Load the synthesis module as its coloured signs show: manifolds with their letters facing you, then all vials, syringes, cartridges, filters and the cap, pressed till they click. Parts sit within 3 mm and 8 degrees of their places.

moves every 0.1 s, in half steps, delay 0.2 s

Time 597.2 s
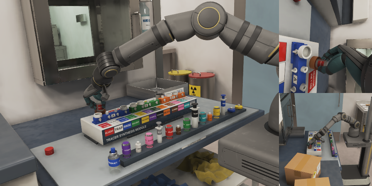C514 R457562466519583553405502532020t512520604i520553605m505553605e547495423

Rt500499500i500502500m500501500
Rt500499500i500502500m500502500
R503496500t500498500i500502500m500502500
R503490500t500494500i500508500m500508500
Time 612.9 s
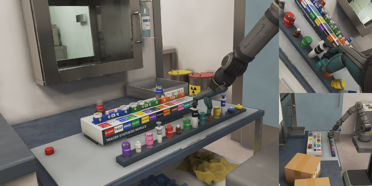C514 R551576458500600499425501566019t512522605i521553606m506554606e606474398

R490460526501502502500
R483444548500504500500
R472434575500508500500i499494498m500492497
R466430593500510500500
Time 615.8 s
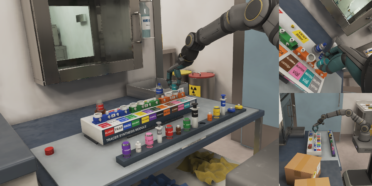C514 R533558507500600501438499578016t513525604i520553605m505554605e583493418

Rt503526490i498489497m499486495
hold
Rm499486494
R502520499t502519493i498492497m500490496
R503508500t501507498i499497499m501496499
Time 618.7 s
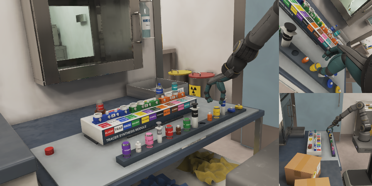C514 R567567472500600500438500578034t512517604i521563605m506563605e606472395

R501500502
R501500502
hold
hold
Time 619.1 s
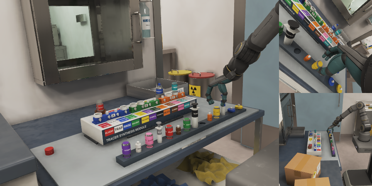C514 R568568471500600500438500578034t512517604i521563605m506563605e607472395

R498518501
R498534501
R498544501
R498538501t500502500i499498500m500498500
R498526501t500504500i499495500m500496500
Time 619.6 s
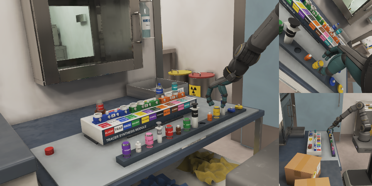C514 R568570471500600500438500578034t512517604i521563605m506563605e608474396

R498516501m500496500
Rt500504500i500496500m500496500
Ri500496500m500496500
R500498500t500503500i500496500m500496500
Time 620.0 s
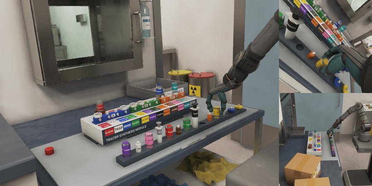C514 R568576471500600500438500578027t512520604i520559605m506560605e609476399

Rt500503500i500496500m500496500
Rt500501500i500495500m500496500
R500498500i500499500m499500500
R498490501t501507499i500498499m500498499
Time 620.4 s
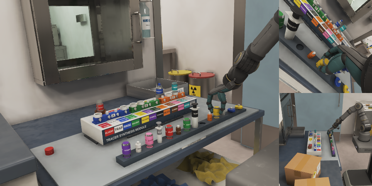C514 R568576471500600500438500578021t512522604i520555605m506555605e609476400

R493478501t501513496i499496498m500496498
R470458501t502516495i499493497m500493497
R444440502i499493498
R413428502t501514496i499491498m499492497
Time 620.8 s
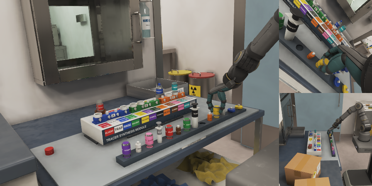C514 R567575471500600499438500578018t513523604i520554605m506555605e609475399

R393426503
R380428503
R378432503
R373442504
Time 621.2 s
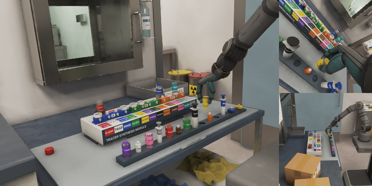C514 R555564471500600500438501578017t513524604i520554605m505554605e598471394

R370456503
R365474503501500502500
R362488503
R361496501
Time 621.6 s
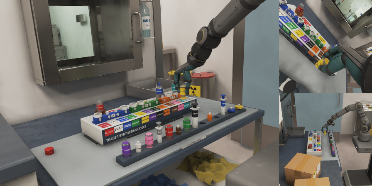C514 R534553472501600499438501578017t513524604i520553605m505554605e586470393

R362500503
R366500502
R372500502
R398500502m500494498
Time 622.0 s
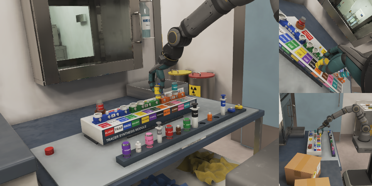C514 R510552472500600500438501579017t513524604i520553605m505554605e573474397

R428500500
R463506502
R484512500
R498514501
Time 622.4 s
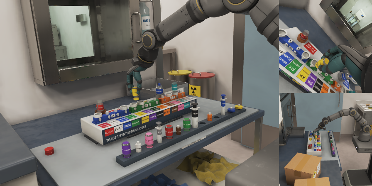C514 R491552472501600500438501579017t513524604i520553605m505554605e562482400

hold
R503504500
R501500502
hold
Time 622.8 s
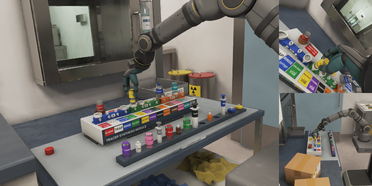C514 R489554472500600500438500579017t512524604i520553605m505554605e560483400

hold
hold
R501504502t501518495i498490497m500492497
R503510503t502522492i498488496m500490496
R503516503t502523491i498487495
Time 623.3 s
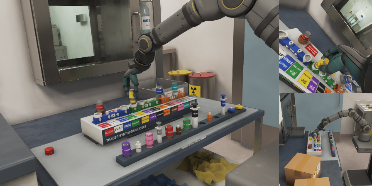C514 R489554472500600500438500579017t512524604i520553605m505554605e560483400

R503520503t503524491i497486495m500488495
R501524502i497486495
R500528500
R500530500
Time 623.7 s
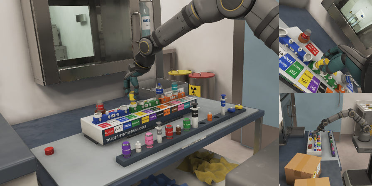C514 R489557472500600500438500579016t512525604i520553605m505554605e560484401

R503534500
R503534500
Rt504525490i498488496
hold
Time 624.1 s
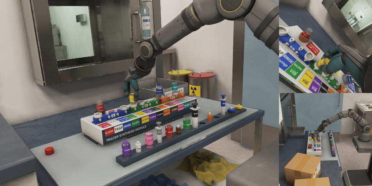C514 R489559472499600501438499578016t512524604i520552605m505553604e559485401

hold
R503510500t501513496i499494498m500494498
R503498500t500500501i500499500m500499500
R501494502t500499500i500501500m500501500
Rt500499500i500501500m500501500
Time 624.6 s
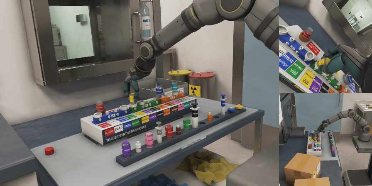C514 R489559472499600501438499578017t512524604i520553605m505554604e559485401

Rt500499500i500502500m500502500
R503496500t500498500i500502500m500503500
R503484500t500493500i499508500m500508500
R502470499t500494500i500507500m500506501
R502454499t500496500
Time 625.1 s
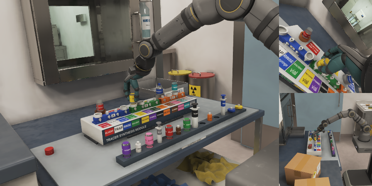C514 R489559472500600500438500579022t512521605i520555605m505556605e559485401

R505448493500504500500t500499500e516482492
R519456476500510500500e520468473
R534474454498518501500
R549490428498526501500
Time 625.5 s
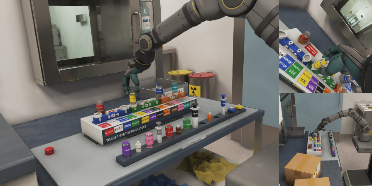C514 R489553472500600500438500579034t512516605i520562605m505562605e561483400

R562498412499532498500
R570510403499536498500
R572522402499536498500
R569542404499536498500
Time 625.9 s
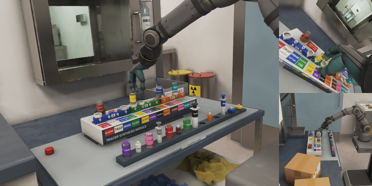C514 R497549462500600500449500586034t512516605i520562605m505562606e565474390

R564558411499534498500
R560572416499532498500
R556574423499530498500
R546562436500524500500
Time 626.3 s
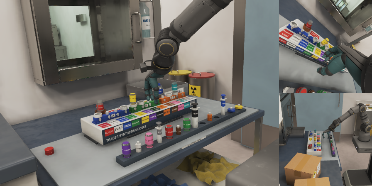C514 R509555445500600500469500595034t512516605i520562605m505562606e570468376

R533546455500518500500
R519528476
hold
hold
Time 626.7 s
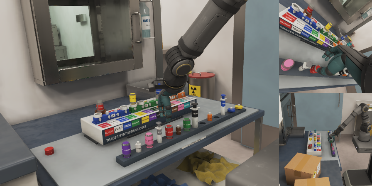C514 R517566434500600500483500599034t512516605i520562605m505562606e570467372

hold
hold
R500518500
R502534499500502500500
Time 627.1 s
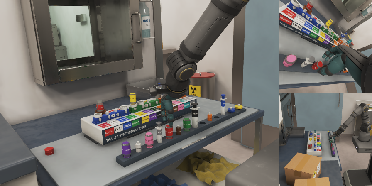C514 R518568432500600500485500599034t512516605i520562605m505562606e569467371

R502544499
R500540500t500504500i500497500m500497500
R501528502t500506500i500495500m500494500
R501516502i500495500
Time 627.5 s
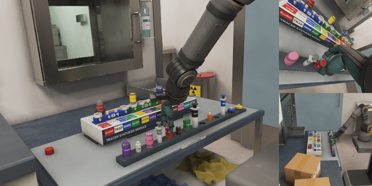C514 R518573432500600500486500599034t512516605i520562605m505562606e566468372

Rt500505500i500495500m500494500
Rt500505500i500495500m500494500
Ri500495500m500494500
Rt500499500i500495500m500499499
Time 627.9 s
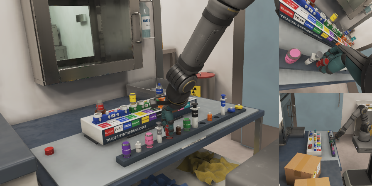C514 R518576432500600500486500599021t512522605i520556605m505555606e562470372

Rt501505498i499499499m500497498
R498498501t501512497i499497499m500495498
R498488501t502517495i499495498m500493497
R494472502500498500500t501512497i499495499m500494498
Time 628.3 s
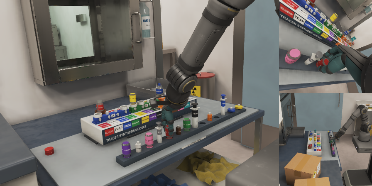C514 R518576432500600500486500599019t513522604i520554605m505554605e562470372

R478446508500492500500
R457426514500484500500
R433414522500476500500i499494498m499493497
R415414526500470500500
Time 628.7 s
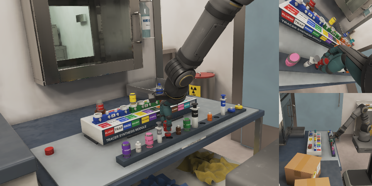C514 R516571432500600500484500599018t513524604i520554606m506554606e565469372

R401424530500466500500
R393434534500462500500
R384456536500460500500t501513496
R380474537500458500500t500512497
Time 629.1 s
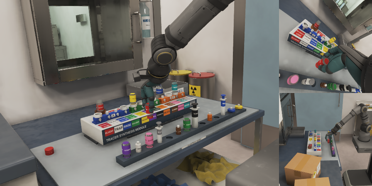C514 R501557437501600500467500594017t513524604i520554605m505553605e568468374

R378490538500458500500t500514496i499494498
R378496538501456502500t501515495i499493498m500492497
R380500537501458502500t501516495
R387500533501460502500
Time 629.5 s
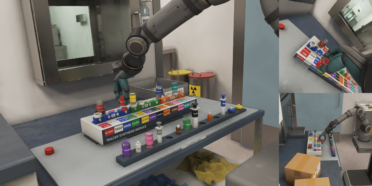C514 R480552443501600500445501583017t512524604i520554605m505554605e559474382

R412502529498468501500m500491497
R440502521500478503500
R469508513501488502500
R485512504
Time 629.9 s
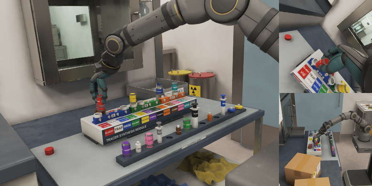C514 R462552448501600499428501569017t512524604i520554605m506554606e550486393

R496514501
hold
hold
hold
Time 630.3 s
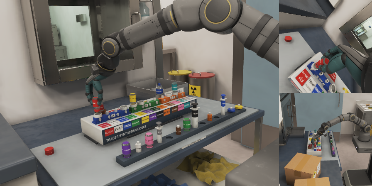C514 R459554449501600500425500567017t512524604i520554605m506554606e547491395

R501500502
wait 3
R503504500t502518494i499491497m499490496
R503510500t502523491i498489496m499487494
R503516500t503524491i498488496
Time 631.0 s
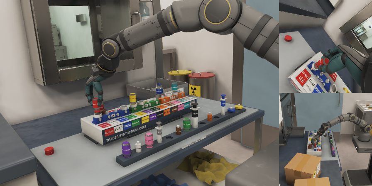C514 R459554449501600500425500567017t512524604i520554605m506554606e547491396

R501518502t503524491m499486494
R501522502
R501526502t502522492i499490497m500488495
R503530500t501518494i499492497m500491496
